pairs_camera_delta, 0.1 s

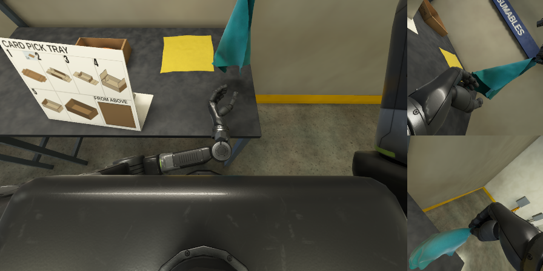R 124 -388 338, 23 39 89, 92 -39 -7, 0, tips 14 43 124, 23 51 126, 3 48 126, -13 46 122, -28 49 109. L 94 -159 534, 61 -79 11, 78 57 -24, 28, tips 15 -26 125, 21 -68 125, 4 -69 125, -13 -69 121, -28 -71 109. Base. Head 0 66. Camera 573, 0 -39 -92

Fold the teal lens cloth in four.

R: position x=+0 y=+0 z=+0 rotation rx=+0.0 ry=+0.1 rz=+0.0 thumb thumb_x=+3 thumb_y=+17 thumb_z=-7 index index_x=-3 index_y=-14 index_z=-6 middle middle_x=+1 middle_y=-7 middle_z=-4 ring ring_x=+0 ring_y=+1 ring_z=+0 little little_x=+0 little_y=+1 little_z=+0 | L: position x=+0 y=-3 z=-1 rotation rx=-0.1 ry=-0.4 rz=-0.9 grip=-4 thumb thumb_x=+0 thumb_y=-3 thumb_z=+0 index index_x=+0 index_y=+3 index_z=+0 middle middle_x=+0 middle_y=+3 middle_z=+0 ring ring_x=+0 ring_y=+3 ring_z=+0 little little_x=+0 little_y=+4 little_z=+0 | base forward=+0 left=+0 turn_left=+0.0
